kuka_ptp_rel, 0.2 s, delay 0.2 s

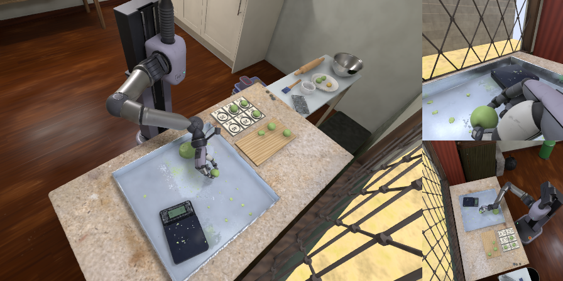R joints 126 76 50 108 38 67 -35, 570 -390 102, 73 9 -68, 14 -99 2, 16, tips 12 19 104, 13 58 105, 6 37 60, -8 34 53. Torso joints 598. Base. Camera 701 -772 863, -24 54 -81, 85 52 10

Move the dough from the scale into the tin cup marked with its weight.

PTP_REL {A1 -0.07, A2 -3.20, A3 0.32, A4 4.41, A5 0.48, A6 0.95, A7 2.12}
GRIP(13.3)
